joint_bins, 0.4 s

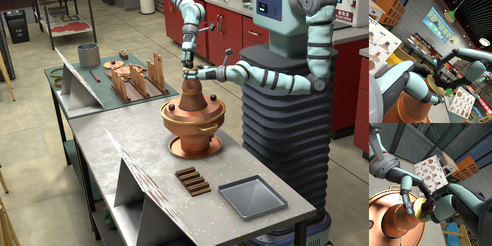R joints 80 44 -82 112 72 -62 70, 429 1 1123, 0 0 -100, 72 69 0, 17, tips 10 25 104, 18 55 105, 3 54 104. L joints 1 12 -26 112 41 -26 77, 428 10 1103, 25 -97 -4, -96 -25 9, 52, tips 13 -6 105, 18 -71 106, 3 -71 105. Torso joints 428. Base. Camera 1073 1561 1687, -32 -84 -44, -92 39 -7

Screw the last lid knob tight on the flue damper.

129 126 128 130 125 119 147 7 128 128 128 128 128 128 128 128 128 128 128 128 128 128 128 128 117 130 128 127 128 128 128 128 128 128 128 128 128 128
